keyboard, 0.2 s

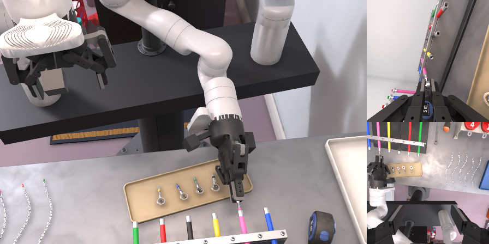R -174 455 385, 0 100 0, -97 0 -23, 85. L 99 712 334, 10 15 -98, -27 96 11, 9. Camera 1609, -1 82 57, 100 1 0

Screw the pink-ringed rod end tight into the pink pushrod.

L> i1 e1 l10 z16
